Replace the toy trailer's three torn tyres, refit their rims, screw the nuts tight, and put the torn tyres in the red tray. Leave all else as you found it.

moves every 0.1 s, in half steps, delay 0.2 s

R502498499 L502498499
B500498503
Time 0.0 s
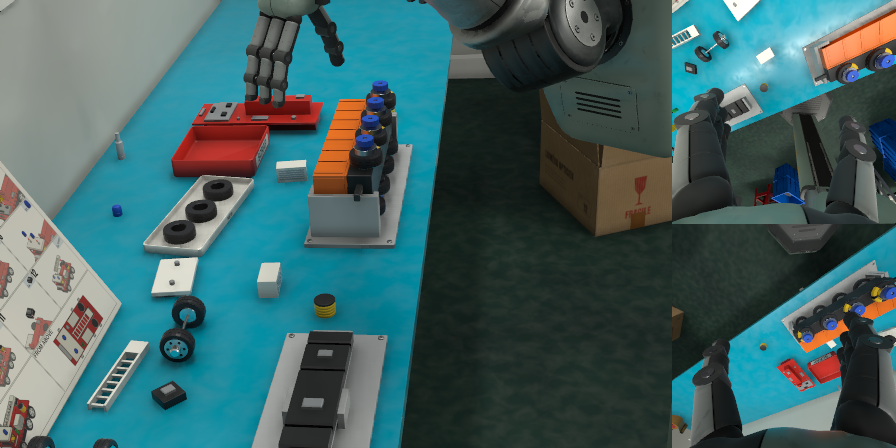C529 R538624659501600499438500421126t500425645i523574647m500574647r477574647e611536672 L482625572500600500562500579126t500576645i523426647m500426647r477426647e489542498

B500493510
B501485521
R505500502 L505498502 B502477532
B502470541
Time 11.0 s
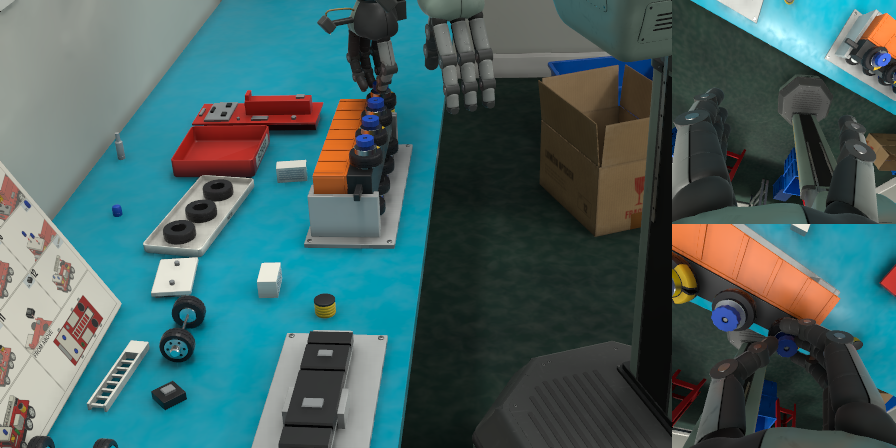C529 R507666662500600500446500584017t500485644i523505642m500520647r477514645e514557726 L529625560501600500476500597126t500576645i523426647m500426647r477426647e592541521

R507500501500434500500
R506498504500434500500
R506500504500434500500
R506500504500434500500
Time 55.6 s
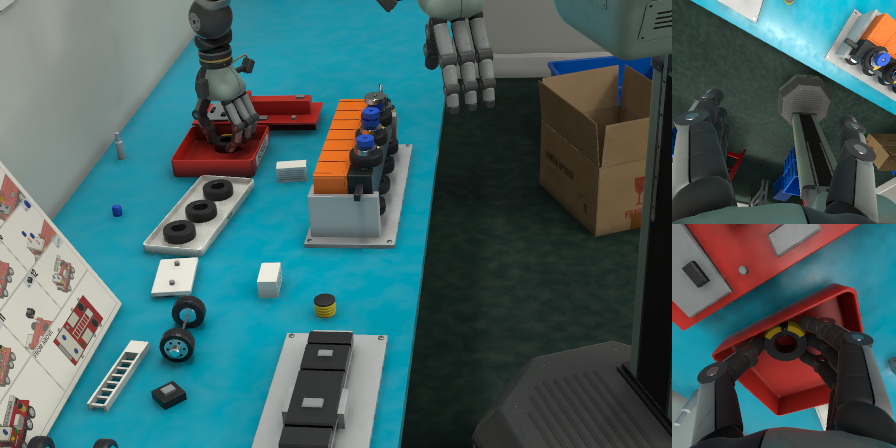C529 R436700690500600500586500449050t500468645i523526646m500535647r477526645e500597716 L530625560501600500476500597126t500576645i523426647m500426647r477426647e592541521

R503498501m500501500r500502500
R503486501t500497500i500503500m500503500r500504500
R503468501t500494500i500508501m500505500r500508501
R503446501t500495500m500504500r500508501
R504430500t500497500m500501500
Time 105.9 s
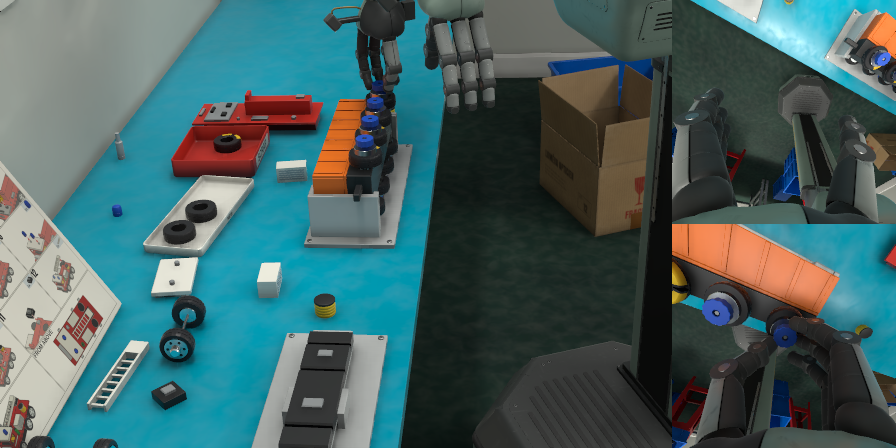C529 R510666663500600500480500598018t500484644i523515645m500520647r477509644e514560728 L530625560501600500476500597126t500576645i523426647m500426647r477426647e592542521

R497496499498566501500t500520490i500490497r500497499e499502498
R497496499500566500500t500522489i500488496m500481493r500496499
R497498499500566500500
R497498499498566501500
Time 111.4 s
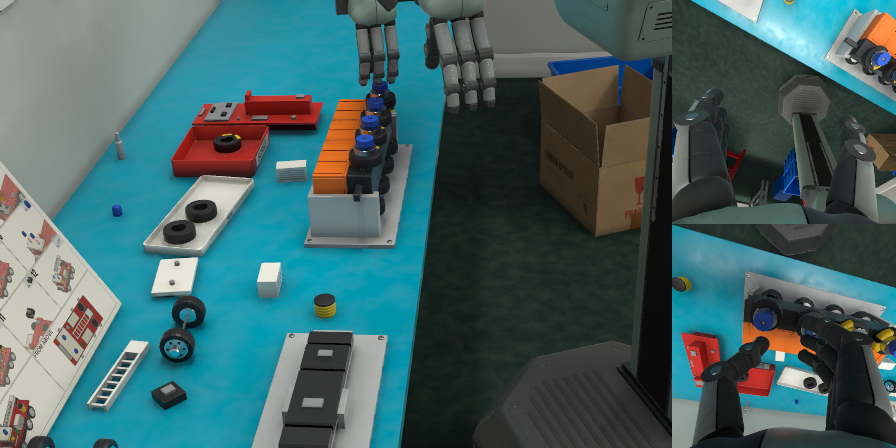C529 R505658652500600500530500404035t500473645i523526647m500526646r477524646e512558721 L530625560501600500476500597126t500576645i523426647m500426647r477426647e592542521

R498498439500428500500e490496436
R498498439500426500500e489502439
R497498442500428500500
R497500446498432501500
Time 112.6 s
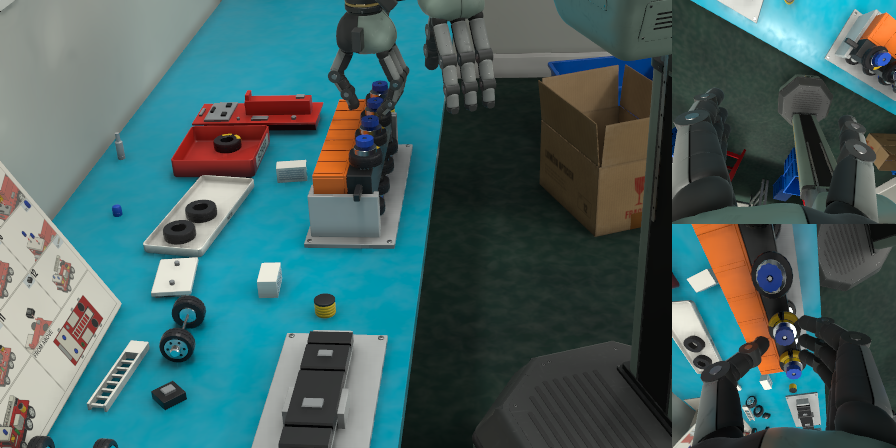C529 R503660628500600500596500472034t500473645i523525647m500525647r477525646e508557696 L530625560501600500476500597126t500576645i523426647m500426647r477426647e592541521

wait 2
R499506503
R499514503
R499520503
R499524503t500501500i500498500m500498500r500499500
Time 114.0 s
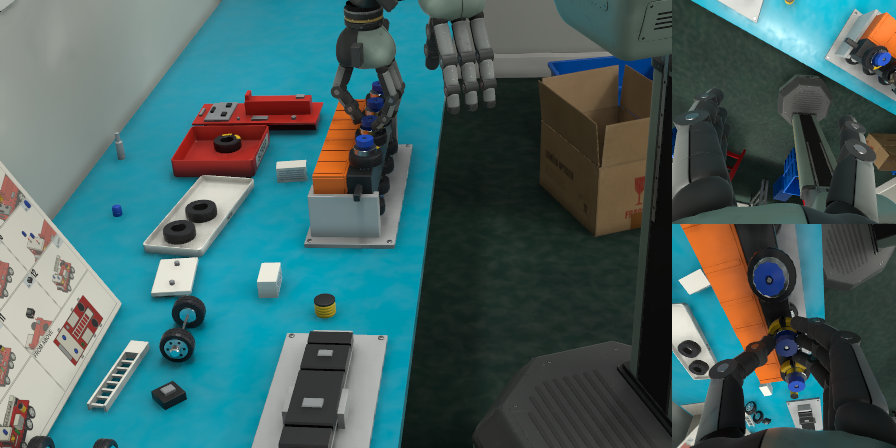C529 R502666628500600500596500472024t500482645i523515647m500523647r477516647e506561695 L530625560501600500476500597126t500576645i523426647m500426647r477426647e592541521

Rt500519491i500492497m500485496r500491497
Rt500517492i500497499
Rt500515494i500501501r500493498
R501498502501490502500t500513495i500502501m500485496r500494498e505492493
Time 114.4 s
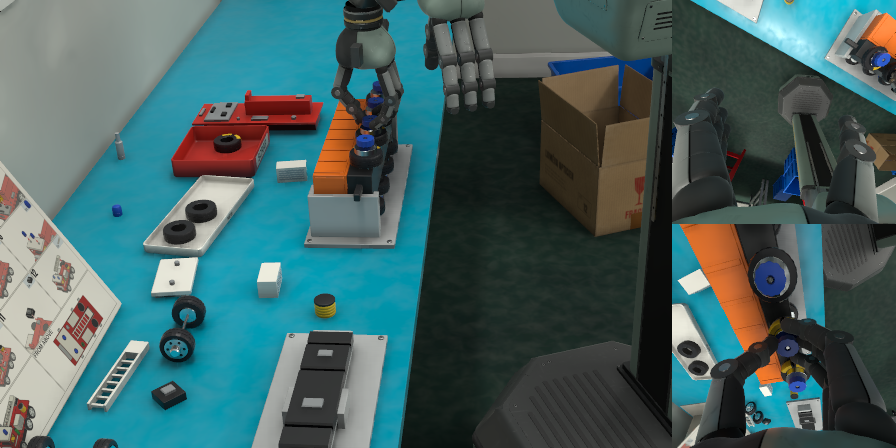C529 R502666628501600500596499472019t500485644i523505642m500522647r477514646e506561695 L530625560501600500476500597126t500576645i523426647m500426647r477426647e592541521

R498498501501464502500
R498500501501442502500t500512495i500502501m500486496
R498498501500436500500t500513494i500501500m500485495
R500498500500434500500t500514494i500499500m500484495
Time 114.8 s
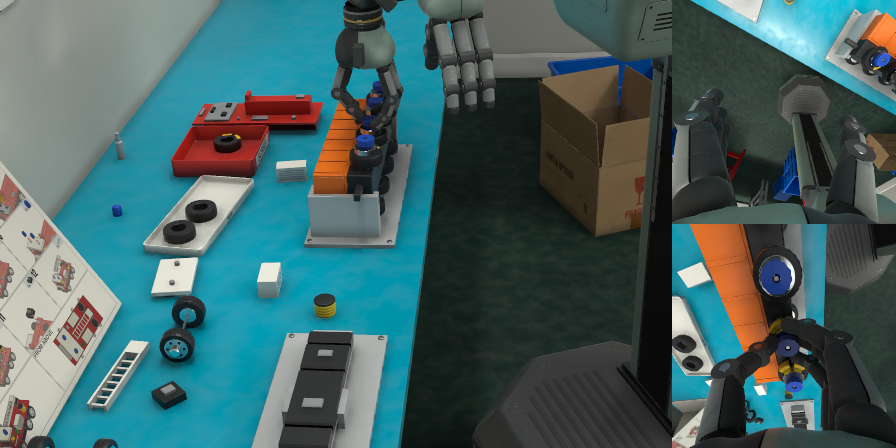C529 R502666628500600500599500490020t500485644i523506643m500522647r477513646e507559694 L530625560501600500476500597126t500576645i523426647m500426647r477426647e592542521

R498498501501434502500r500497499e509484487
R500498500501434502500i500499500m500483495r500499500
R500498500501432502500t500513494r500502500
R499498503500432500500t500511495i500501500m500484495r500504501
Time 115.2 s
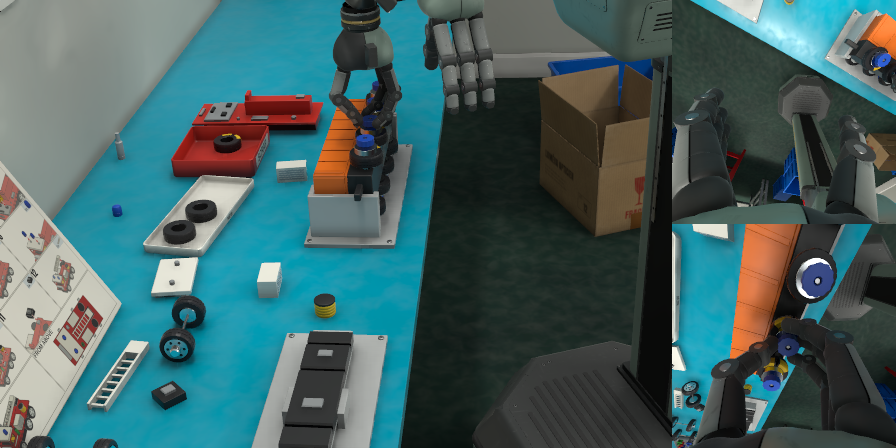C529 R501666627500600500593500538020t500486644i523506643m500523647r477509644e509556692 L530626560501600500476500597126t500576645i523426647m500426647r477426647e592542521

R499498503500434500500t500510496i500502501m500485496r500506502e509486491
R499498503500434500500t500509496m500482494r500507502
R501498502500432500500r500508503
R500498504500432500500t500510496m500480494r500508503
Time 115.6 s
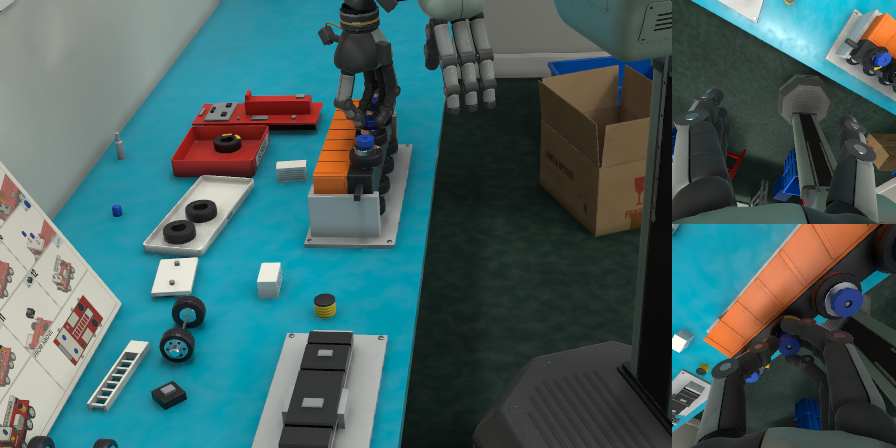C529 R501666626500600500563500577021t500486644i523507644m500524648r477506643e511554690 L530626560501600500476500597126t500576645i523426647m500426647r477426647e592542521

R499498503498434501500t500509497r500506503e512484488
R499500503499434503500
R499500503501432502500m500483495
R498500501501432502500t500509497m500485496r500506502
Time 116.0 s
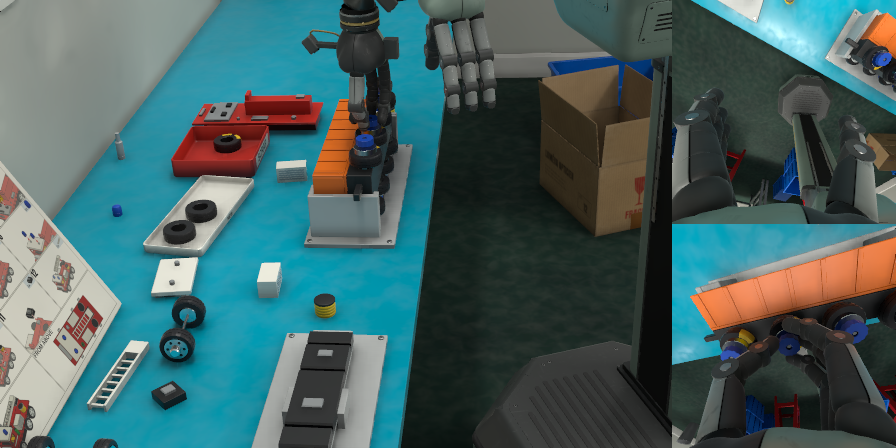C529 R501666626501600500519500598020t500486644i523507644m500524648r477508644e513550688 L530625560501600500476500597126t500576645i523426647m500426647r477426647e592541521

R498500501500434500500t500508497m500486496r500507502e498504496
R498500501500434500500t500507498
R498500501498434501500t500506498i500501501m500486496
R498500501499434503500i500502501r500507503
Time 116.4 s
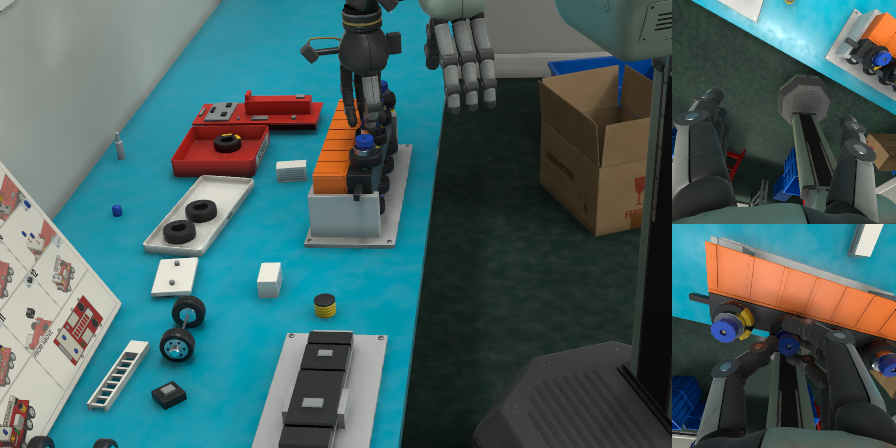C529 R502666625501600500468500595020t500485644i523507644m500524648r477509645e514549686 L530625560501600500476500597126t500576645i523426647m500426647r477426647e592542521

R498500501501434502500t500506498e496506500
R498500501500436500500t500505498m500487496r500508503
R498500501500434500500
R498500501499434503500t500505498i500501500m500488496
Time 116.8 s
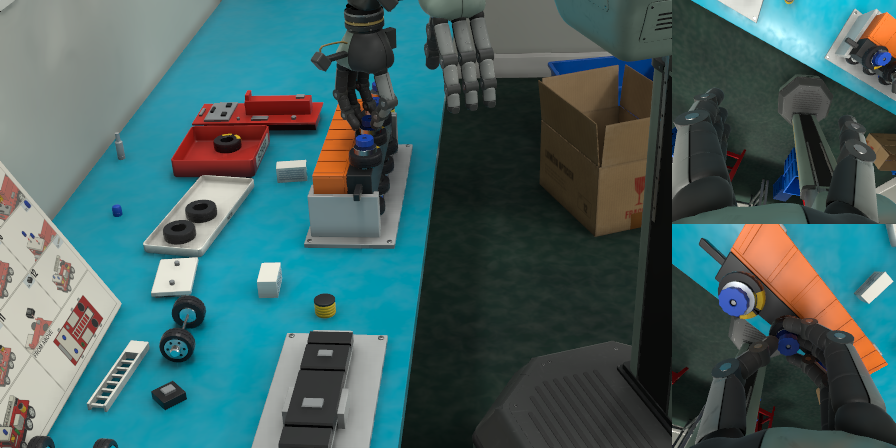C529 R503666625501600501427500568021t500485644i523509645m500523648r477509645e515549686 L530625560501600500476500597126t500576645i523426647m500426647r477426647e592542521

R500500500499434503500t500506498m500486496
R502500499500434500500t500508498i500500499r500504502
R503500501500434500500t500510496i500498499m500487496r500498499
R503500501498444501500t500506498i500499500m500492498
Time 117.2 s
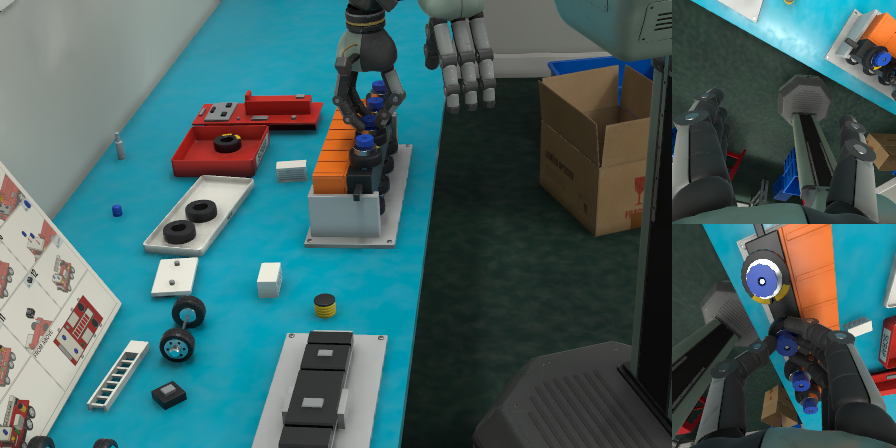C529 R503666625500600501403500525020t500484645i523510645m500521647r477514647e517546683 L530625560501600500476500597126t500576645i523426647m500426647r477426647e592542521

R501500502498468501500t500501500i500500501m500499500r500500499
R499500503t500499500i500502501m500501500r500501500
R497500508t500499500m500501500r500502500
R497500512500518500500t500499500i500502500m500501500
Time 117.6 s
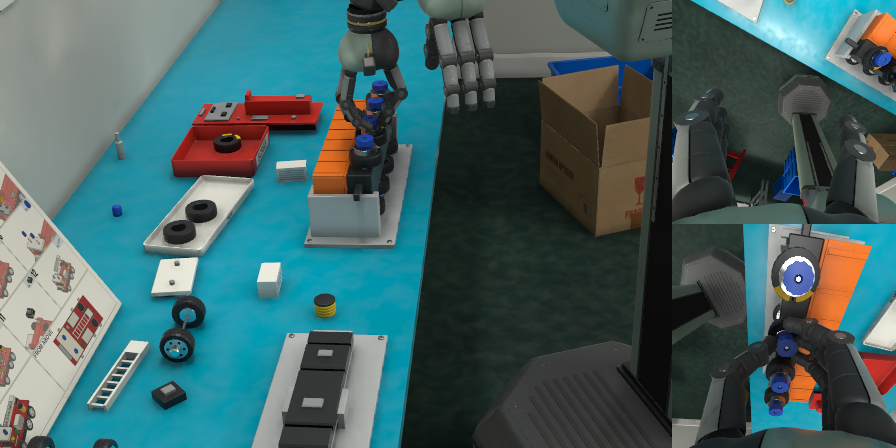C529 R504666625500600500400500492021t500483645i523509645m500521647r477514646e519545683 L530625560501600500476500597126t500576645i523426647m500426647r477426647e592542521

R498500510500560500500i500502500m500502500r500502501
R499500507500596500500t500497499i500505500m500504500r500505500
R499500503500608500500t500493499i500512500m500507499r500509500
R500500500500610500500t500492499i500512501m500505499e480522509
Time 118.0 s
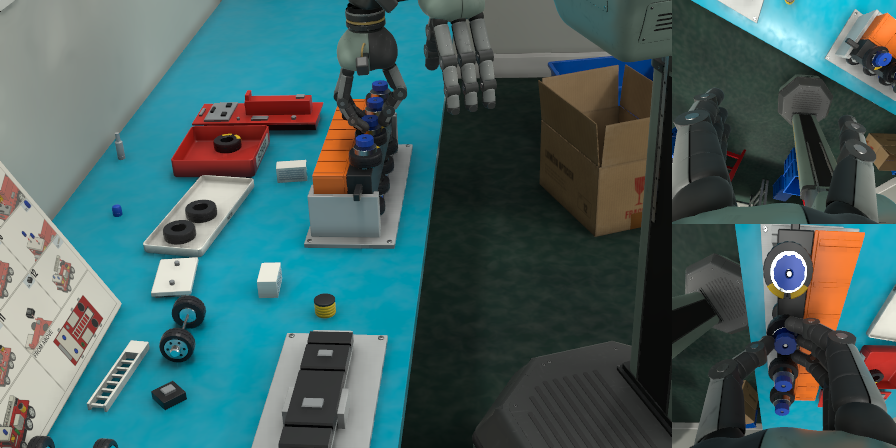C529 R503666626500600500402500521025t500480645i523511645m500523647r477516647e516547686 L530626560501600500476500597126t500576645i523426647m500426647r477426647e592542521

R500500500500612500500t500494500m500502499
R502498499498610501500t500498500i500505501m500499500
R503498501498608501500m500497500
R502498504500610500500m500497500e486522509
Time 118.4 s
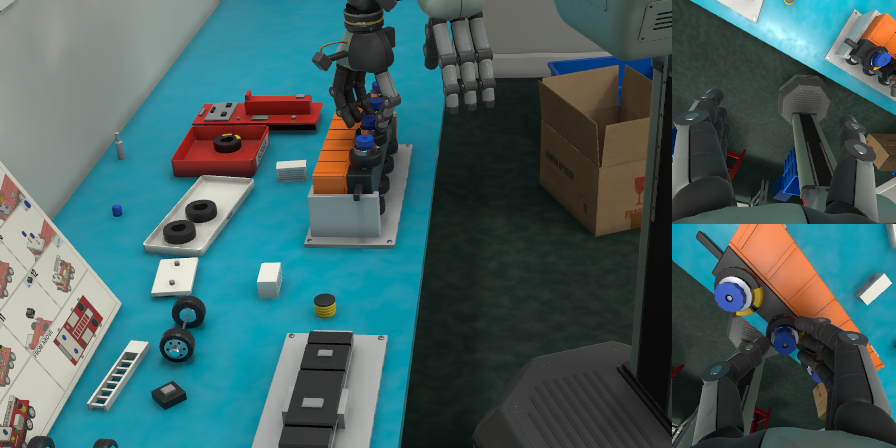C529 R503666626500600500450500587037t500473645i523523646m500528647r477524647e512552689 L530625560501600500476500597126t500576645i523426647m500426647r477426647e592541521

R499498503500610500500
R499500503500610500500
R501500502500610500500
R501498502500610500500e488522508
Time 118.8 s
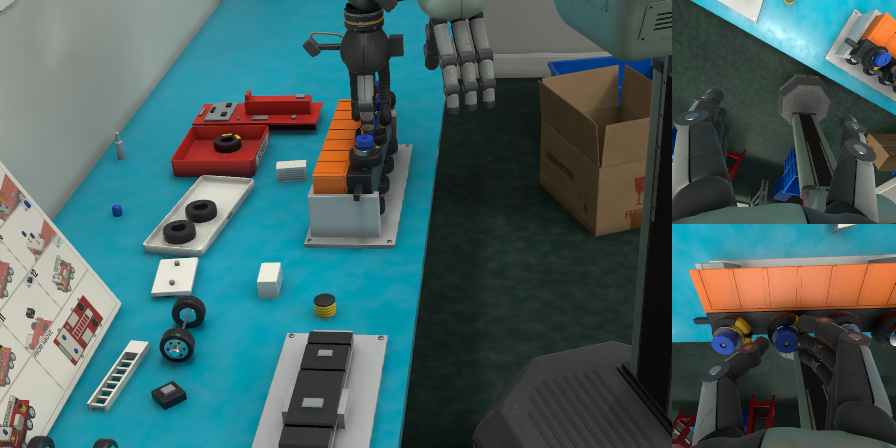C529 R502666626500600500530500595034t500473645i523524647m500525647r477524647e509557692 L530625560501600500476500597126t500576645i523426647m500426647r477426647e592542521

R500498504498610501500
R502498504498608501500
R502500504499610498500e489522505
R500500504499608498500
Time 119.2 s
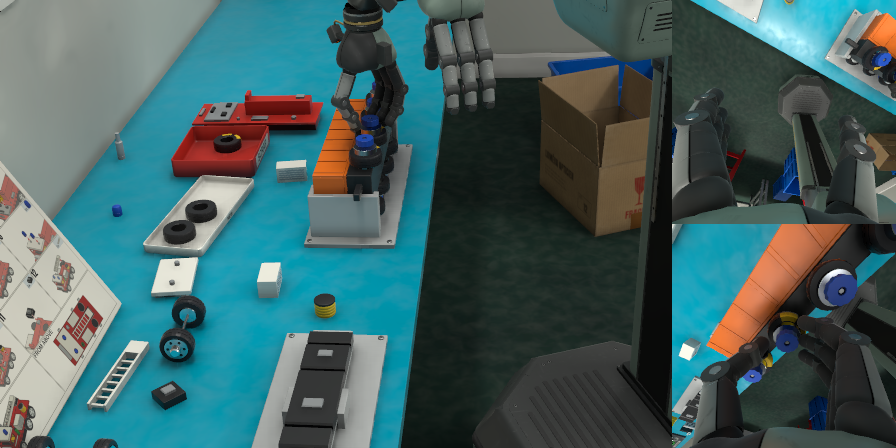C529 R502666626500600500591500542034t500473645i523524647m500525647r477524647e506563694 L530626560501600500476500597126t500576645i523426647m500426647r477426647e592542521

R502498504500608500500
R504498503500610500500e491520504
R504500503500610500500
R504498503500608500500e497506499
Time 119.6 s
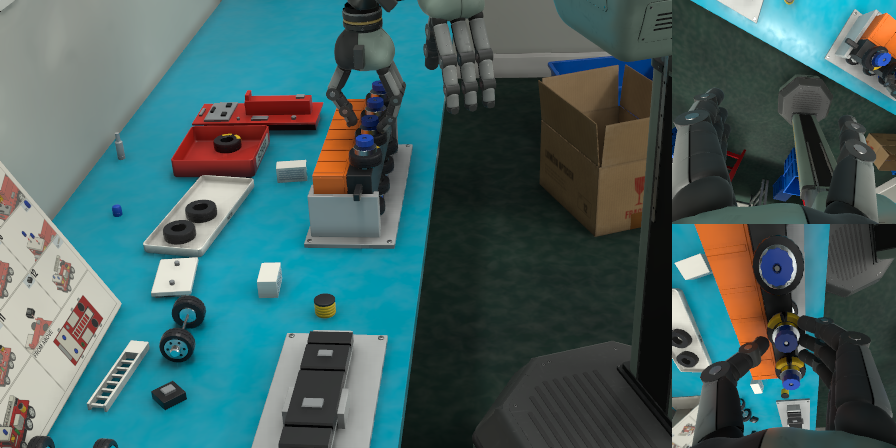C529 R502666627500600500592500462034t500473645i523524647m500525647r477524647e504567695 L530625560501600500476500597126t500576645i523426647m500426647r477426647e592542521

R504500503500610500500e502496499
R504498503498610501500
R504498503498610501500e502496499
R502498504499610498500e503492496
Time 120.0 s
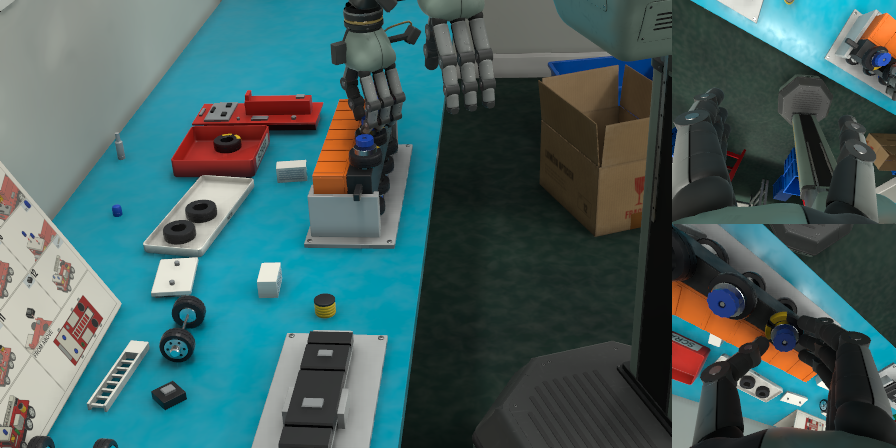C529 R502666627500600500535500406034t500473645i523524647m500525647r477524647e503568696 L530626560501600500476500597126t500576645i523426647m500426647r477426647e592542521

R503498501499610498500
R503500501500610500500t500502500i500497500m500497500r500497500e494516501
R503500501500608500500t500504500i500495500m500495500r500495500e501496497
R503498501498592501500
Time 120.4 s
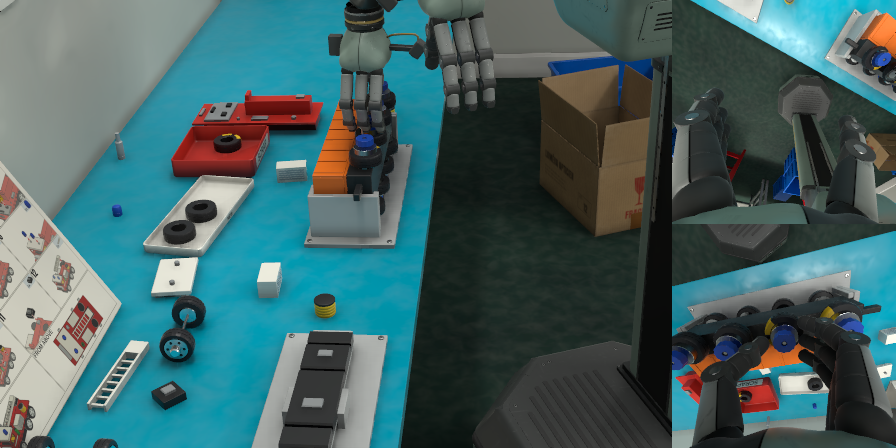C529 R503666627500600500454500411034t500473645i523524647m500525647r477524647e503569696 L530625560501600500476500597126t500576645i523426647m500426647r477426647e592542521

R503498501498550501500t500504500i500495500m500495500r500495500
Rt500504500i500496500m500495500r500496500
Rt500504500m500501500
R502498504t500502500m500498500r500499500
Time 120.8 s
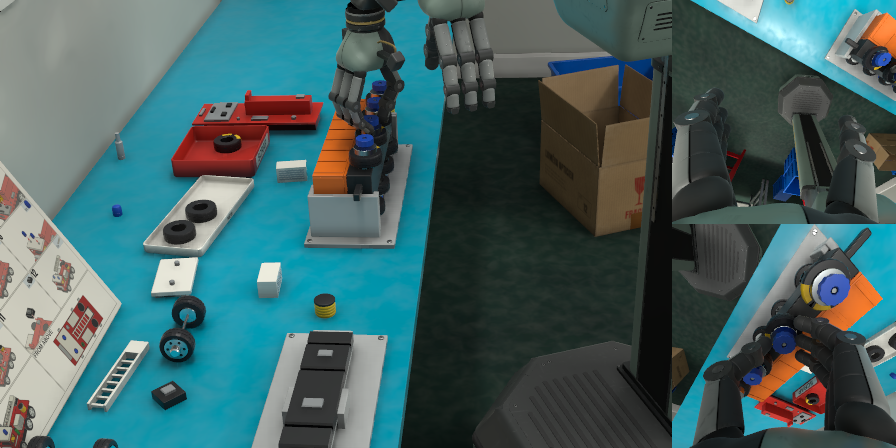C529 R503666627500600500415500447025t500477645i523519647m500520647r477519647e503569696 L530625560501600500476500597126t500576645i523426647m500426647r477426647e592542521

R502498504500482500500t500513496i500494498m500492498r500494498
R501498502500440500500t500521491i500489496m500486495r500489496e506484495
R501498502501406502500t500518492i500491497m500487496r500491497
R499498503501392502500t500516493m500486495r500494498
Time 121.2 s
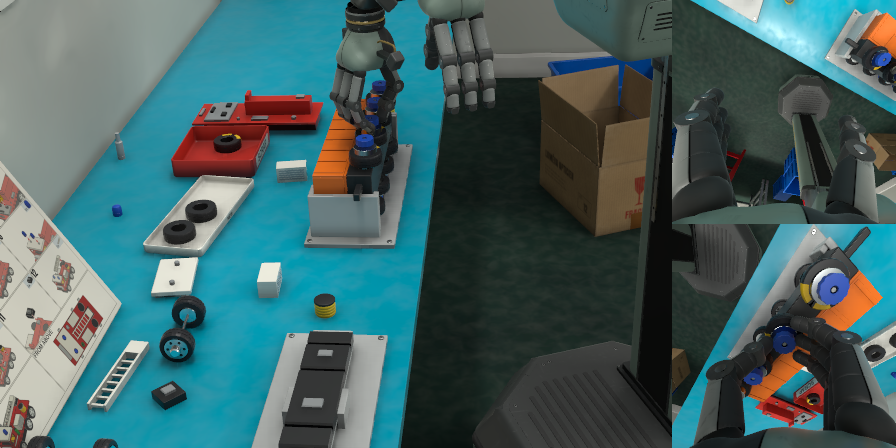C529 R503666627500600500422500438022t500480644i523514646m500520647r477515646e504567696 L530625560501600500476500597126t500576645i523426647m500426647r477426647e592542521

R498498501500390500500t500513495i500499500m500486496r500499500e510478493
R497498499500390500500t500511496i500501501m500488497r500501501
R497496499500388500500t500509497i500502501m500489497r500502501
R498498501501390502500t500508497i500502501m500490497r500502501e512476488
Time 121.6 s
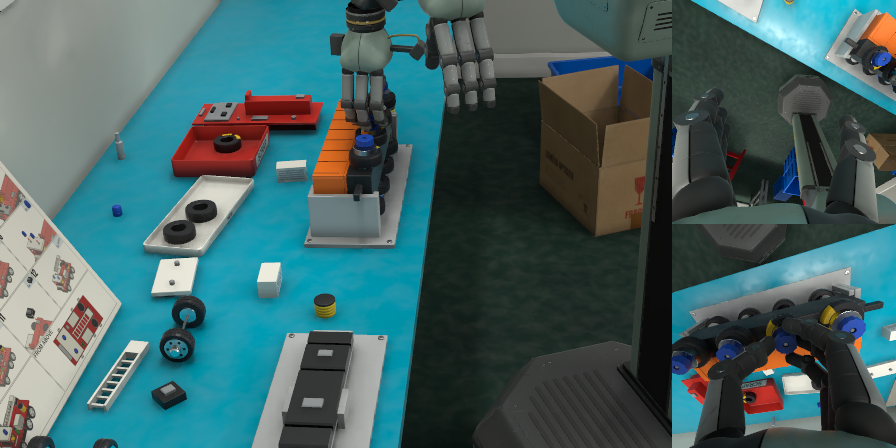C529 R503666627500600500490500401021t500482644i523507643m500521647r477508643e506563695 L530625560501600500476500597126t500576645i523426647m500426647r477426647e592542521

R498498501501388502500t500507498i500503501r500503501
R499498498500390500500t500506498m500491498
R499498498500390500500t500505499e513478485
R500498500501390502500m500490497
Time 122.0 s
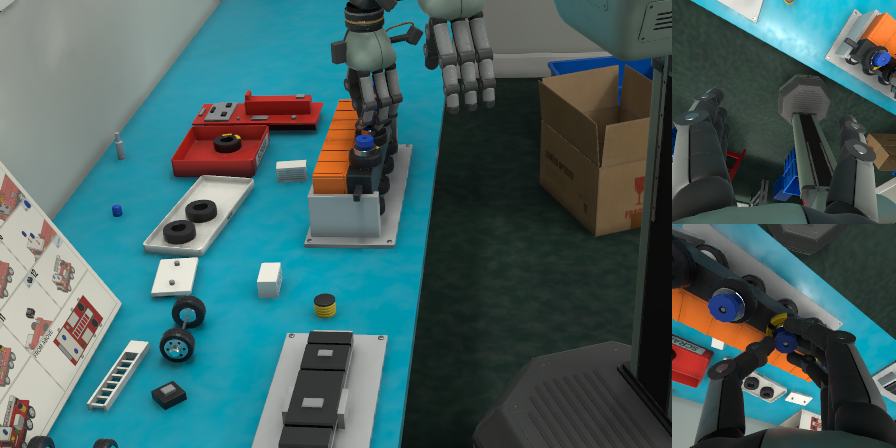C529 R502666627500600500567500425022t500481644i523510645m500521647r477510645e508558693 L530625560501600500476500597126t500576645i523426647m500426647r477426647e592541521

R499498498501390502500i500501500
R501498497500392500500t500504499m500492498r500501501e516478483
R502498499500392500500i500502501r500502501
R502498499501390502500t500503499
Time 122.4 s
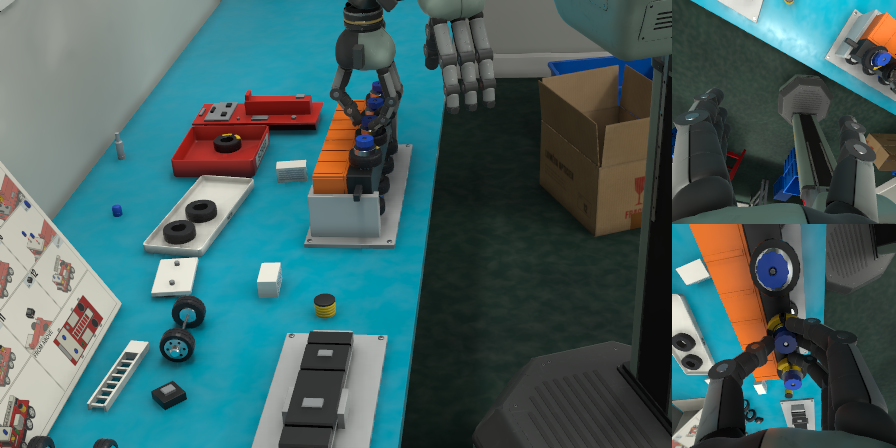C529 R502666627500600500600500498022t500481645i523511645m500521647r477511645e511553690 L530626560501600500476500597126t500576645i523426647m500426647r477426647e592541521

R502498499501390502500e517478481
R502498499500390500500t500502499i500501500m500493498r500501500e507492492
R503500501500392500500r500501500
R503498501500390500500t500502499i500501500e501500497
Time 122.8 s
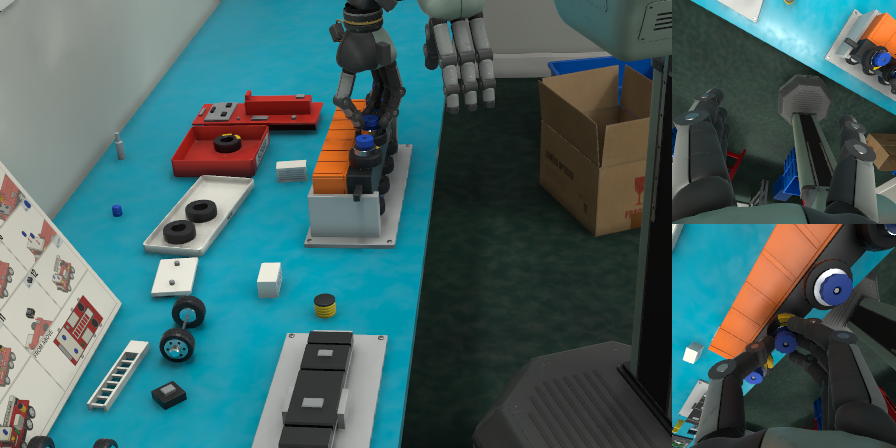C529 R502666626500600500569500572023t500481645i523513646m500521647r477513646e514549687 L530625560501600500476500597126t500576645i523426647m500426647r477426647e592542521

R503498501500390500500t500503499m500491498e499500498
R503498501500392500500t500506498i500499499m500490497r500499499e496504502
R503498501500390500500t500507497i500498499r500498499e497502499
R504498503500390500500
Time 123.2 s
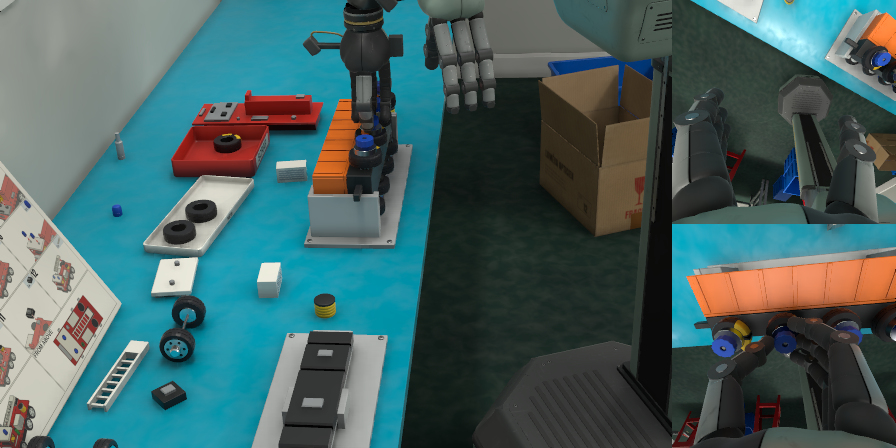C529 R502666626500600500495500600023t500480645i523513646m500521647r477513646e515549687 L530625560501600500476500597126t500576645i523426647m500426647r477426647e592542521

R504498503500392500500t500508497m500490497e500500500
R504498503500390500500t500509497i500498500m500489497r500498500
R502498504500392500500
R503498505500390500500
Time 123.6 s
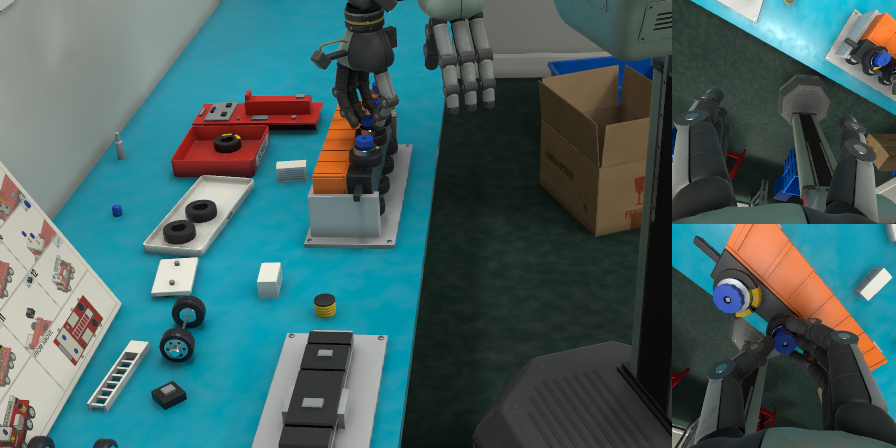C529 R503666626500600501423500564022t500481644i523512645m500521647r477512645e515548686 L530626560501600500476500597126t500576645i523426647m500426647r477426647e592542521

R503498505500408500500t500506498m500493498
R502498504500448500500t500501500i500501500m500499500r500501500
R502498504500500500500t500499500m500501500
R499498503498558501500i500502500r500502500
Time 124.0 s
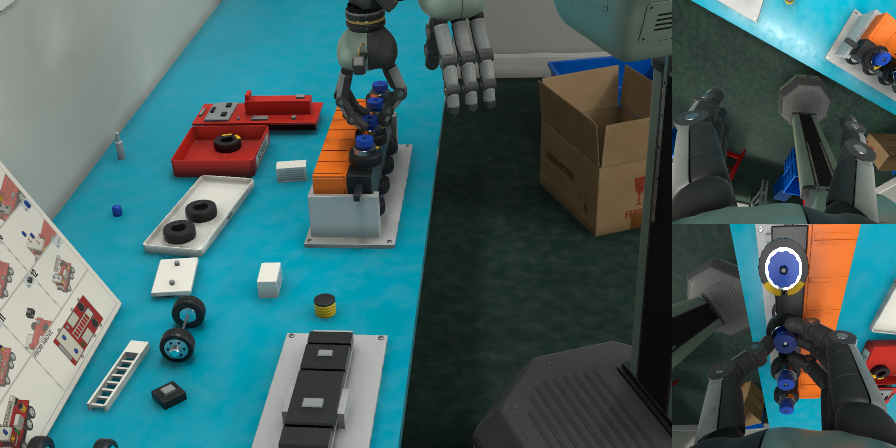C529 R503666626500600501400500497022t500481644i523510645m500521647r477510645e518544684 L530625560501600500476500597126t500576645i523426647m500426647r477426647e592542521

R501500502498596501500t500499500i500502500m500501500r500502500
R501500502499608498500t500499500i500503500r500503500e481522511
R500498500499608498500t500496499i500505500m500504499r500505500
R500498500500610500500t500494500i500510501m500504499r500510501
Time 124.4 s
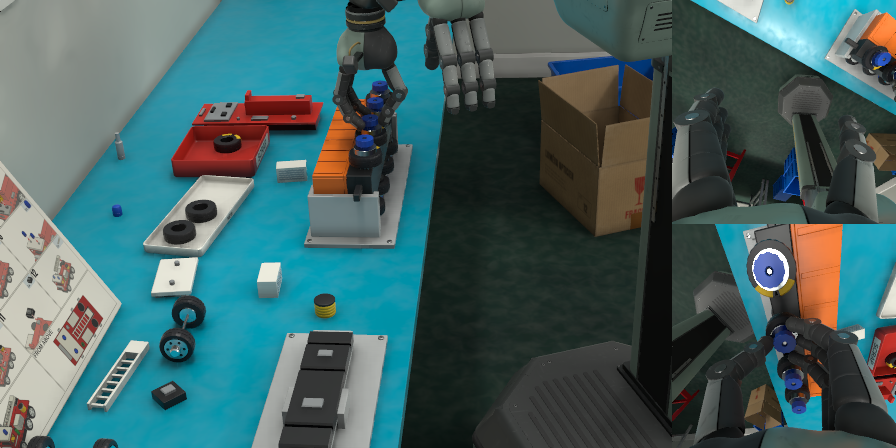C529 R503666626500600500410500543026t500479645i523512645m500522648r477512645e515548687 L530625560501600500476500597126t500576645i523426647m500426647r477426647e592542521

R500498500500612500500t500494500i500510501m500502499r500509501
R501498502498608501500t500497500r500507501
R502500504498608501500t500499500i500504501r500504501e486522509
R502500504500610500500i500502501
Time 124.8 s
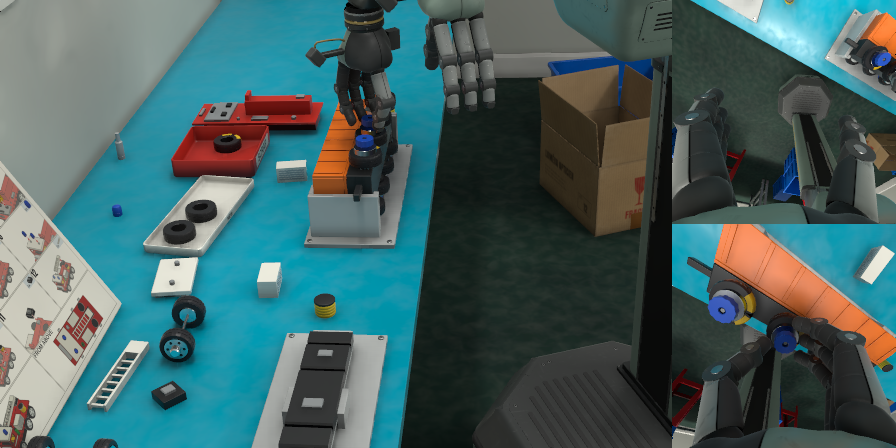C529 R503666626501600500471500596034t500474645i523521646m500525647r477521646e511553690 L530626560501600500476500597126t500576645i523426647m500426647r477426647e592542521

R501498502500608500500
R501498502500608500500r500501500
R499500503500610500500e486522509
R500498504500610500500
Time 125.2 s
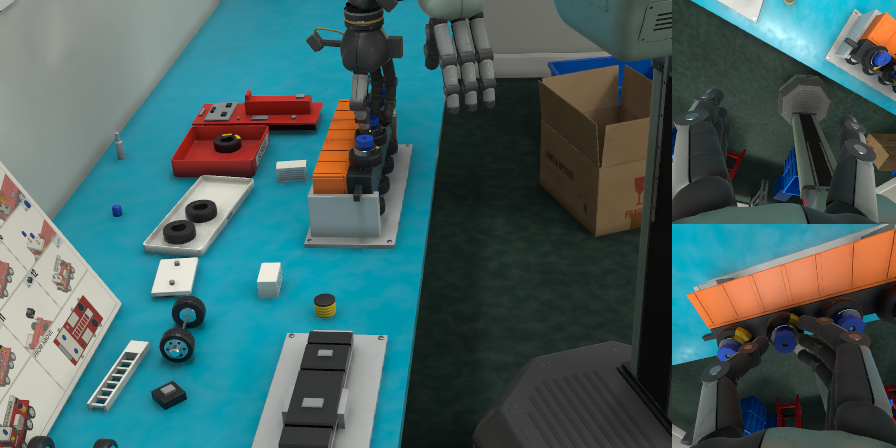C529 R502666626500600500551500586034t500473645i523524647m500525646r477523646e508558692 L530625560501600500476500597126t500576645i523426647m500426647r477426647e592542521

R502498504498610501500
R502500504498608501500e489522510
R502498504499610498500
R502498504499610498500
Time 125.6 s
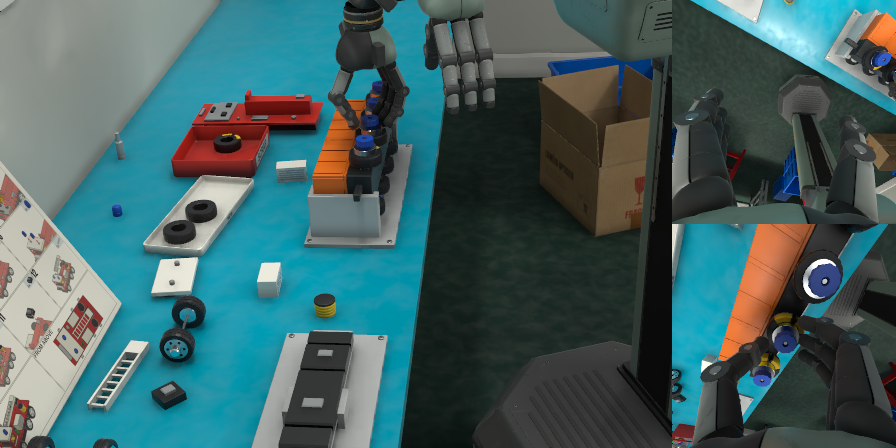C529 R502666627500600500598500521034t500473645i523524647m500525646r477524646e506563695 L530626560501600500476500597126t500576645i523426647m500426647r477426647e592542521

R502500504500608500500e491520504
R502500504500610500500
R504498503500610500500e498504501
R504498503500610500500e502496499
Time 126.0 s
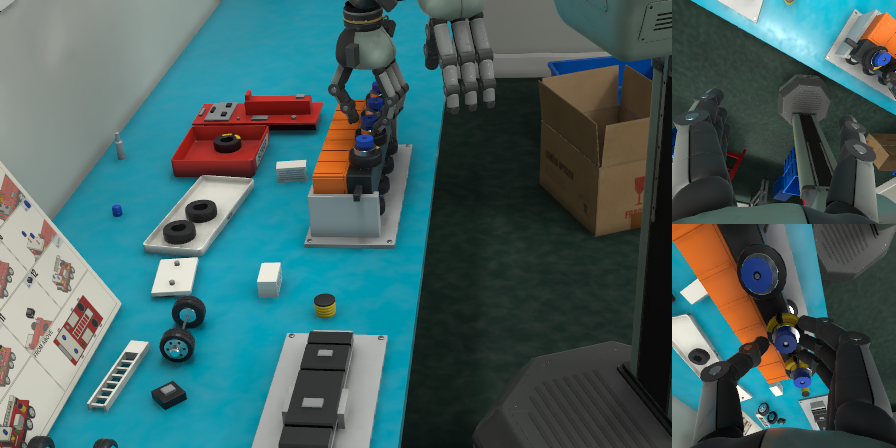C529 R502666627500600500582500442034t500473645i523524647m500525646r477524646e504568696 L530625560501600500476500597126t500576645i523426647m500426647r477426647e592541521

R504498503498608501500
R504500503498608501500e498502501
R504500503499608498500e503492496
R503496501499610498500
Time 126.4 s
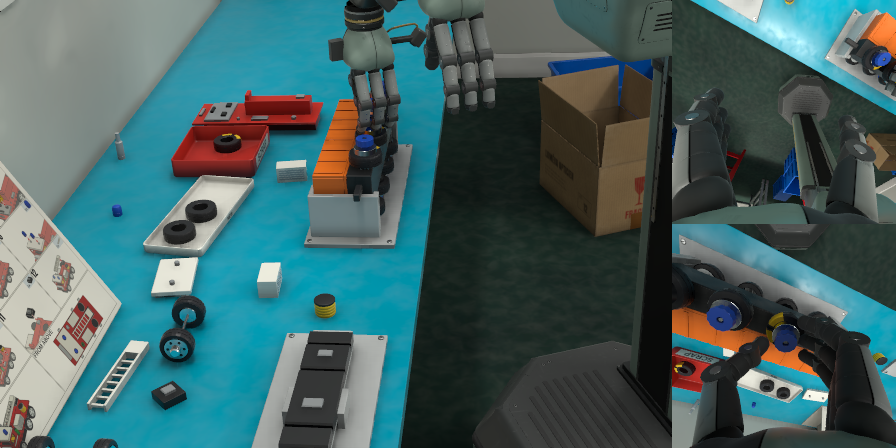C529 R503666627500600500513500401034t500473645i523524647m500525646r477524646e504568696 L530625560501600500476500597126t500576645i523426647m500426647r477426647e592542521

R504498503500612500500t500502500i500497500m500498500r500498500e494516501
R503500501500610500500t500504500i500495500m500495500r500495500e500498496
R503500501498592501500i500495500e503492496
R503498501498550501500t500504500i500495500m500495500r500495500
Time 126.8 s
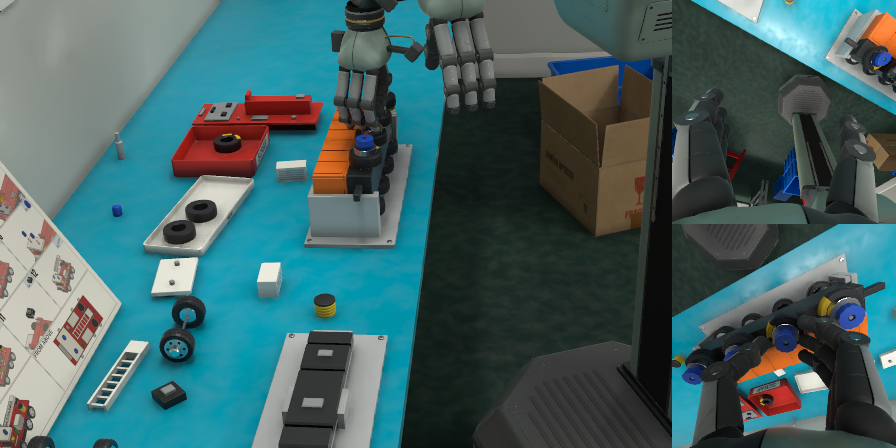C529 R503666627500600501435500424033t500474645i523523647m500524646r477523646e504568696 L530625560501600500476500597126t500576645i523426647m500426647r477426647e592541521

R504498503500514500500t500504500i500496500m500501500r500496500
Rt500504500m500500499
Rt500501500i500499500m500499500r500501500
Rt500502499i500499499m500496499r500499499
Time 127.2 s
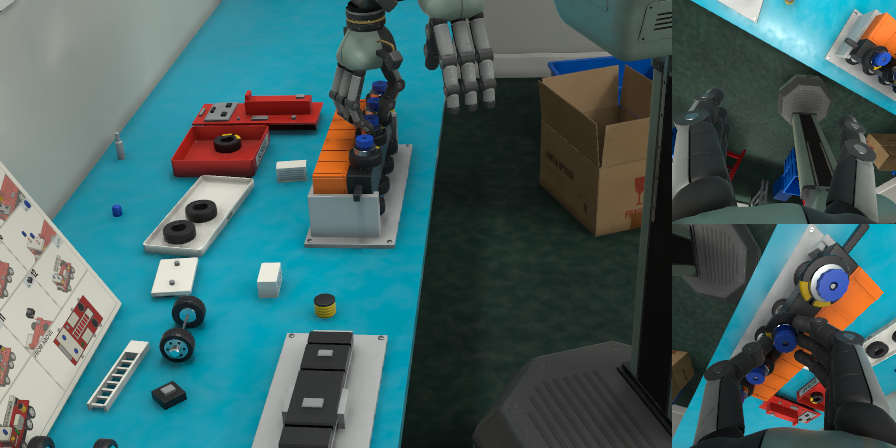C529 R503666627500600500414500449027t500479644i523518647m500523647r477518646e504568696 L530626560501600500476500597126t500576645i523426647m500426647r477426647e592541521

R501498502500496500500t500506498i500496499m500494499r500497499
R501498502500462500500t500509497i500495498m500492498r500495499
R502498504500420500500t500506498i500497499m500494498r500497499e505486497
R502498504500398500500t500507498i500497499m500493498r500497499
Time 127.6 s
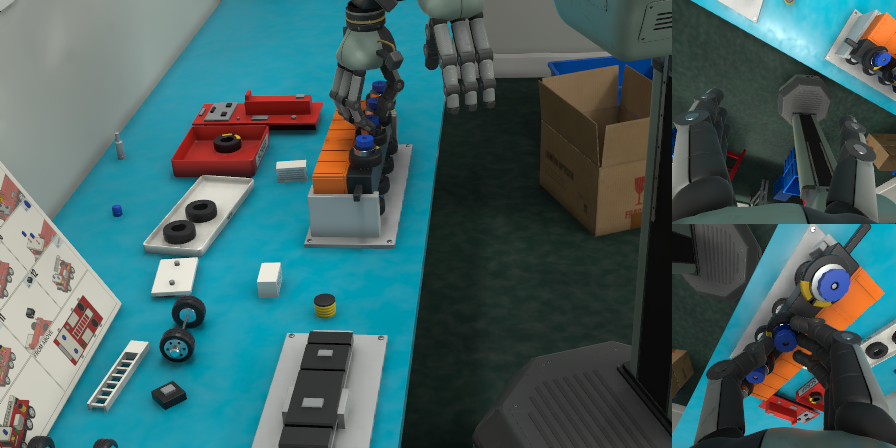C529 R503666627500600501421500439023t500481644i523514646m500522647r477515646e504567695 L530626560501600500476500597126t500576645i523426647m500426647r477426647e592541521

R499498503500390500500t500507498m500492498e511476495
R499498503500390500500t500508498i500498500m500490498r500498500
R501498502500390500500t500509497i500498500r500498500
R501498502500388500500r500498500e511480490
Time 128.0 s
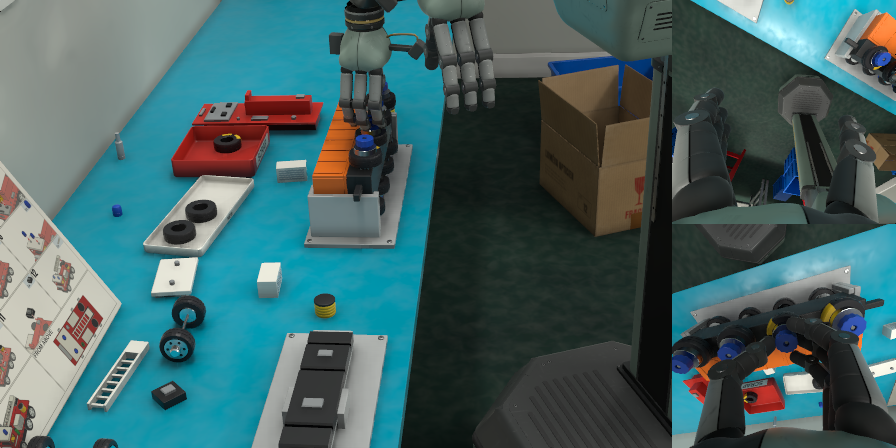C529 R503666627500600500488500401023t500482644i523512645m500522647r477513645e506562695 L530626560501600500476500597126t500576645i523426647m500426647r477426647e592542521

R501498502501390502500t500509497i500498500m500488497r500498500
R503498501501390502500t500508497
R503498501500390500500t500507498m500489497e512478488
R501498502500392500500t500505498i500501500m500490498r500501500
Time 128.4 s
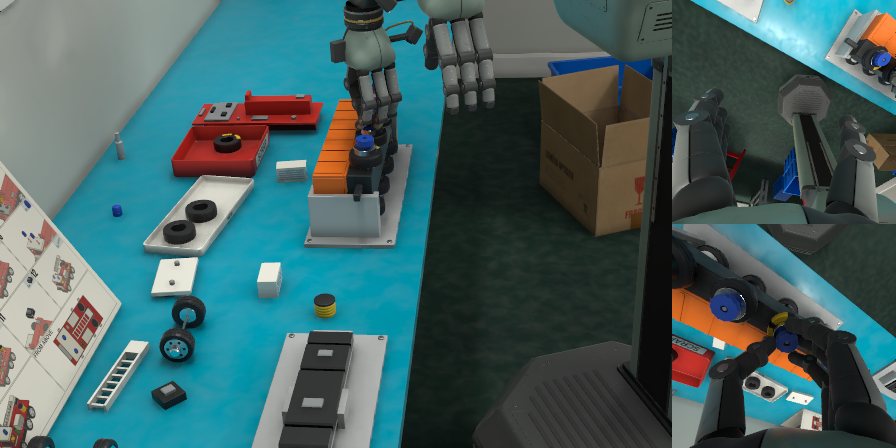C529 R502666627500600500566500425022t500483644i523510645m500523647r477511645e508558693 L530626560501600500476500597126t500576645i523426647m500426647r477426647e592542521

R501498502501390502500t500504499m500491498
R501498502501388502500t500503499i500502501m500492498r500502501e516478481
R501498502503390501500
R503498501500392500500
